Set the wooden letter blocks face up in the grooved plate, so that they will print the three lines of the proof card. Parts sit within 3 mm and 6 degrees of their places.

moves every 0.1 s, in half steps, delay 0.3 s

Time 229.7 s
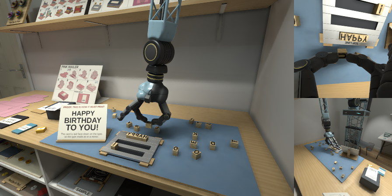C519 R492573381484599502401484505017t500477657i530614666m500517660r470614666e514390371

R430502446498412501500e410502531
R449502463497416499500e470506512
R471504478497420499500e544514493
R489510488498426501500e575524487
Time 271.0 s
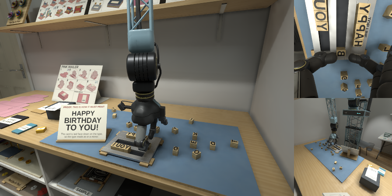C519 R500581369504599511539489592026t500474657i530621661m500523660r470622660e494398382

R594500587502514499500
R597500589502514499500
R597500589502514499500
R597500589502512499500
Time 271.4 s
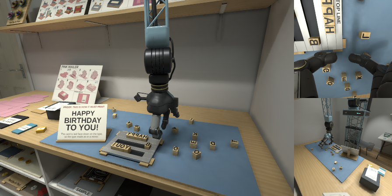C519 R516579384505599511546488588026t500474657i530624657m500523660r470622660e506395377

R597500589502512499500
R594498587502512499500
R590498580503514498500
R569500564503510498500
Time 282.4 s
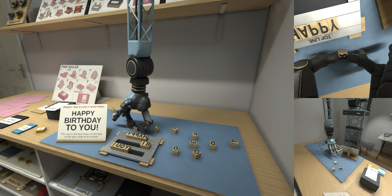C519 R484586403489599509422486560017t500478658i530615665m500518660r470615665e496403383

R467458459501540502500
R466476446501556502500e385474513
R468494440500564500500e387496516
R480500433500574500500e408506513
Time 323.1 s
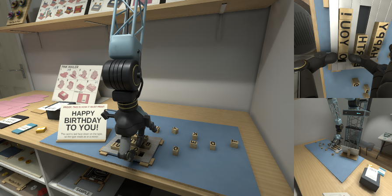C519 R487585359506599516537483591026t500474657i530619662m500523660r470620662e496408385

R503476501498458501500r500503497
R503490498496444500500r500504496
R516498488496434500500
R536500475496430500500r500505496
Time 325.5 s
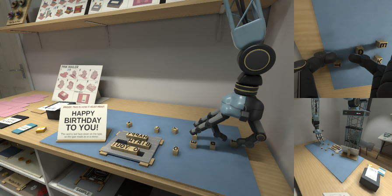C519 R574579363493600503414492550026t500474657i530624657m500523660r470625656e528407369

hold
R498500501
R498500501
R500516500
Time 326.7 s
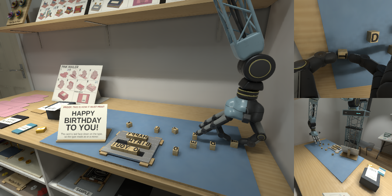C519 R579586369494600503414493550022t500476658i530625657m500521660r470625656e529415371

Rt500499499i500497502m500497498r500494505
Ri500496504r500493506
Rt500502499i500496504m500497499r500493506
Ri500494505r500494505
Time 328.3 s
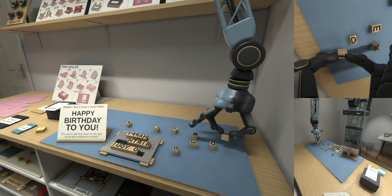C519 R563577367495600506430492571016t500478658i530616664m500517660r470615665e524399369

R415500489501540502500
R411500489502540503500
R400500486502546503500
R392500484503550501500
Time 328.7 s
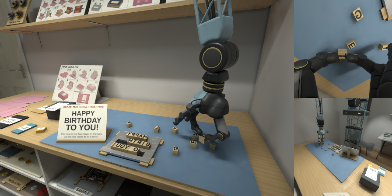C519 R543577364496599510457490590016t500478658i530613666m500517660r470613666e520395370

R382500483503556501500e386518551
R377500483504558500500e385514548
R378502485504558500500e393516538
R388504486502552499500
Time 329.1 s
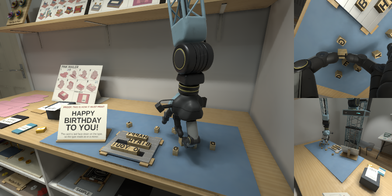C519 R522577361499599512489488599016t500478658i530612667m500517660r470613666e502397379

R412514488502540499500
R439522491502528499500
R469524495
R490518499
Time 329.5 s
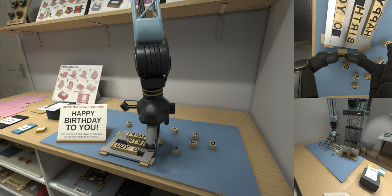C519 R499577358504599514528486595016t500478658i530612667m500517660r470613666e482401386

hold
R498502501500500500500
hold
R500500500
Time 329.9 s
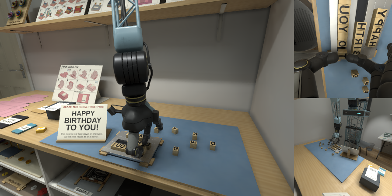C519 R493582357506599514537485592016t500478658i530612667m500517660r470613666e478405388

R500500500
R497502502501500502500
R492504502
R492506502
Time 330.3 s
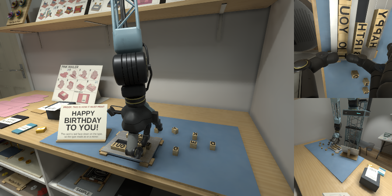C519 R493582357506599514537485592016t500478658i530612667m500517660r470613666e478405388

R495506503
R498506501
R499504498
R500504496498502501500
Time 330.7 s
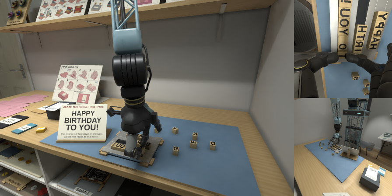C519 R491582358505599514537485592016t500478658i530612667m500517660r470613666e478406388

R499506498497502502500
R501508502493500504500
R502508503490500503500
R502504503492500502500
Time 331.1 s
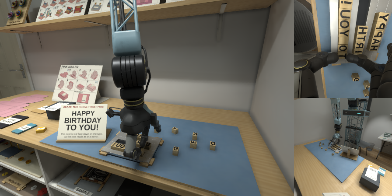C519 R491584358505599513538486591016t500478658i530612667m500517660r470613666e479407388

R501502502
R500502500498500501500
hold
R500500500
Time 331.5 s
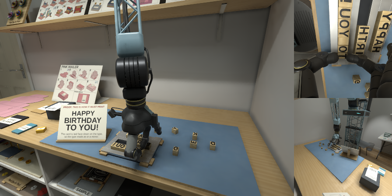C519 R491585358503600509538491592016t500478658i530612667m500518660r470613666e481406388

Rt500501500m500498499
R500502500t500501500m500499500
Rt500499500m500501500
hold
Rt500498500m500502500
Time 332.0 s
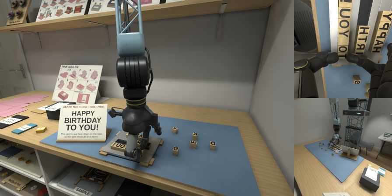C519 R491585358503600508538491592017t500478658i530612667m500518660r470613666e482406388

Rt500498500m500502500
Rt500495500m500505500
Rt500497500i500504497m500505500r500504497
Rt500499500i500506496r500505496
R500492500
R503482501r500503498
R519472501i500502498r500503498
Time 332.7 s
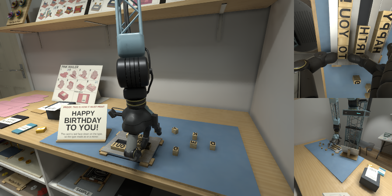C519 R491585358503600508538491592026t500474658i530616664m500523660r470616664e482406388

R540468505498500501500i500504497r500504497
R570478510i500505496r500504497
R596490514497500502500i500504496r500504497
R612498514495500503500i500502498
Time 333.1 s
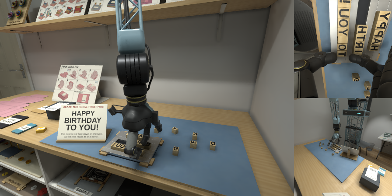C519 R494581358503600508538491592026t500474658i530619662m500524660r470620661e486401385

R618500517i500503497r500501499
R620500516497500502500
R617500516496500500500
R615498515496500500500r500501499e606492432
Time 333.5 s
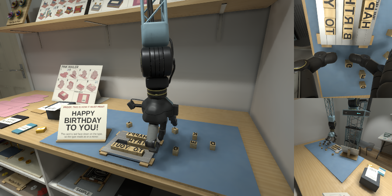C519 R513579361502600505538494592026t500474658i530621661m500524660r470624657e508396376

R607500514497500502500e603498430
R603500515497500502500e607504420
R602500513e604506415
R585500511498500501500
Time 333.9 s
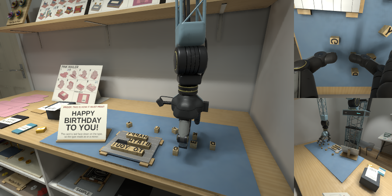C519 R537579364501600502538498593027t500474658i530622659m500524660r470624657e531395363

R558498508
R529498506
R511500503
hold
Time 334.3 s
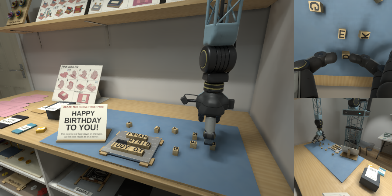C519 R555579367500600500537500593027t500474658i530622659m500524660r470625657e549396347

hold
hold
hold
hold
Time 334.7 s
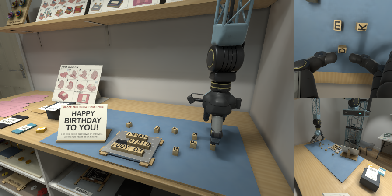C519 R558579367500600500537500593027t500474658i530622659m500524660r470625657e550396346

R498498501
hold
hold
hold
R499520498
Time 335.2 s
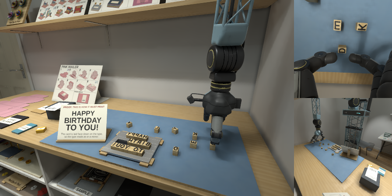C519 R558579367500600500537500593027t500474658i530622659m500524660r470625657e550396346

R499536498
R500538500
R501524502t500502500i500502498m500498500
R499512498t500505500m500495500
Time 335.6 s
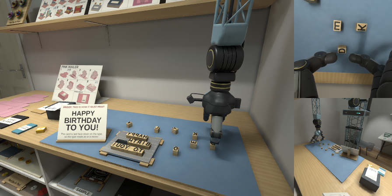C519 R558581367500600500537500593027t500474658i530622659m500524660r470625657e550400348

Rm500495500
Rt500504500m500495500
Rt500503500m500495500
Rt500499500m500499500
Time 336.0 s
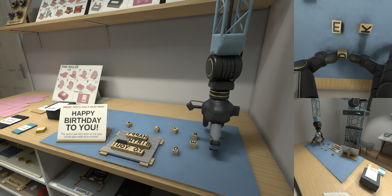C519 R558586367500600500537500593021t500477658i530622660m500521660r470625657e550403349

Ri500502498m500497498r500498502
Rt500500499i500499500m500498498r500494505
Rt500502499i500499501m500497499r500493506
Ri500499500r500492506
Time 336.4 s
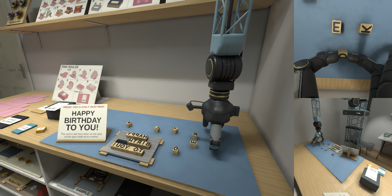C519 R558586367500600500537500593017t500478658i530621660m500518661r470625657e550403349

Ri500501499r500494505
hold
Ri500495503r500497502
R500496500
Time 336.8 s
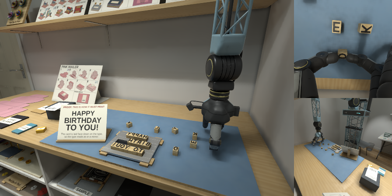C519 R558586367500600500537500593016t500478658i530618663m500518660r470617663e550403349

R498480501
R495460499
R477440492
R453436486
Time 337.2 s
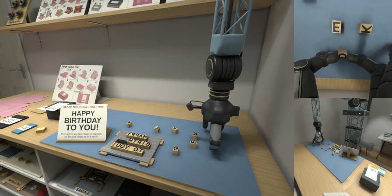C519 R558585367500600500537500593016t500478658i530613665m500518660r470613666e550401349

R423454482
R402482478
R390498480
R385500485e394498577
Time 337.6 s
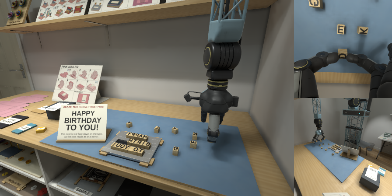C519 R551574365500600501537499593016t500478658i530613666m500518660r470613666e542389351

R380500493502500499500e396500569
R373500499503500498500e399504560
R369500508505500497500e390506561
R370500519505500497500e379506558
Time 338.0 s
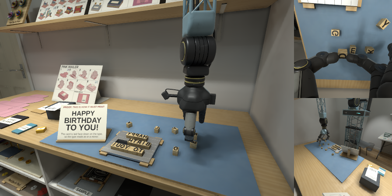C519 R526573362500600501538499593016t500478658i530613666m500518660r470613666e521388367

R372500530505500497500
R373500541505498497500
R377500547505498497500
R393502547506500499500
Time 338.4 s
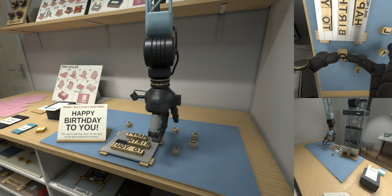C519 R503573364502600505538495592016t500478658i530613666m500518660r470613666e496389378

R419510540506500499500
R455526526506500499500
R479538512
R493538504
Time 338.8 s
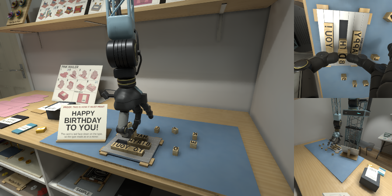C519 R479573373504600509538490592016t500478658i530613666m500518660r470613666e472390384

R498528501
hold
hold
hold
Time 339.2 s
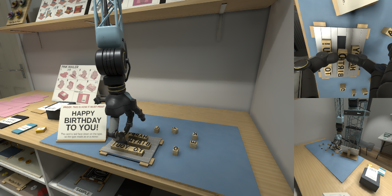C519 R475580376505599511537488592016t500478658i530613666m500518660r470613666e469398387

hold
hold
hold
R503504498
R505506497501500502500
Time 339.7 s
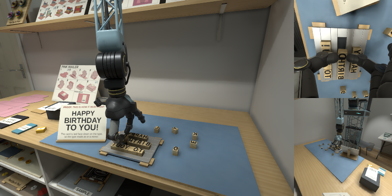C519 R475581376504599511537488592016t500478658i530613666m500518660r470613666e469398387

R507508496
R505506497
R502506496
R500504496
R501504497497500502500
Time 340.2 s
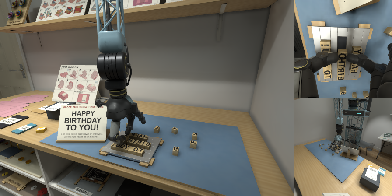C519 R476582375504599511537488592016t500478658i530613666m500518660r470613666e471400387

R503506501492500502500
R504506502487500505500
R502504503485500506500
R504502502489500504500
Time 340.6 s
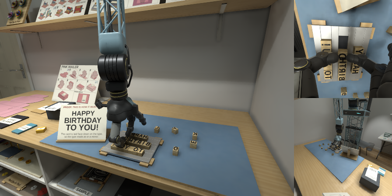C519 R476583375503599510538490592016t500478658i530613666m500518660r470613666e473400387

hold
hold
hold
hold
